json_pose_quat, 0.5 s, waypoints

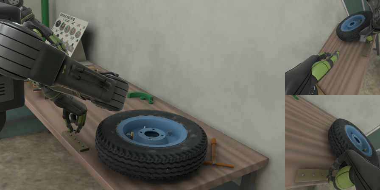R 370 49 55, 0 1 -100, 78 -63 -1, 2, tips 15 34 124, 17 57 126, 7 44 65, -9 41 58, -21 41 53. L 415 337 252, -1 -1 -100, -71 71 0, 32, tips 68 -88 86, 32 -130 110, 5 -139 115, -21 -130 111, -46 -110 96. Base. Camera -275 -885 607, 68 65 -34, 71 -70 7
{"right": {"position": [0.370, 0.049, 0.055], "rotation": [0.004, -0.901, -0.433, -0.002], "gripper": 0.002, "thumb": [0.015, 0.034, 0.124], "index": [0.017, 0.057, 0.126], "middle": [0.007, 0.044, 0.065], "ring": [-0.009, 0.041, 0.058], "little": [-0.021, 0.041, 0.053]}, "left": {"position": [0.415, 0.337, 0.252], "rotation": [0.007, 0.383, -0.924, 0.004], "gripper": 0.032, "thumb": [0.068, -0.088, 0.086], "index": [0.032, -0.130, 0.110], "middle": [0.005, -0.139, 0.115], "ring": [-0.021, -0.130, 0.111], "little": [-0.046, -0.110, 0.096]}, "base": [0.000, 0.000, 0.000]}

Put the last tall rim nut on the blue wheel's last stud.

{"right": {"position": [0.370, 0.049, 0.095], "gripper": 0.000, "thumb": [0.016, 0.042, 0.122], "index": [0.017, 0.050, 0.123], "middle": [0.007, 0.044, 0.064], "ring": [-0.010, 0.042, 0.057]}, "left": {"thumb": [0.069, -0.087, 0.086], "index": [0.032, -0.130, 0.109], "middle": [0.006, -0.139, 0.116], "little": [-0.046, -0.111, 0.095]}, "base": [0.000, 0.000, 0.001]}
